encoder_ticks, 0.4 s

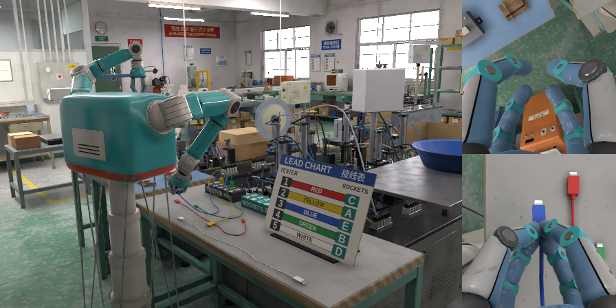R joints 96 18 -136 125 -19 -46 -102, 279 -8 92, 22 64 -73, 52 -71 -47, 1, tips 0 -5 124, 7 0 125, 0 9 121, -9 0 121. L joints 99 78 -63 91 -68 114 -48, 426 357 510, 0 -1 -100, 1 -100 1, 24, tips 0 19 123, 19 0 123, 0 -19 123, -19 0 123. Torso joints 543. Base. Camera -964 -1273 628, 78 59 -21, 60 -80 -2
3142,2249,498,3474,1831,1520,890,1,0,-5,124,7,0,125,0,9,121,-9,0,121,3173,2931,1336,3089,1276,3341,1506,24,0,19,123,19,0,123,0,-19,123,-19,0,123,543,0,0,2048

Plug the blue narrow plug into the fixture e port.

3285,2288,473,3355,1899,1813,930,0,0,3,120,-5,0,118,0,4,119,-3,0,119,3174,2930,1336,3088,1276,3342,1506,24,0,18,123,19,0,123,0,-19,123,-19,0,123,543,0,0,2048
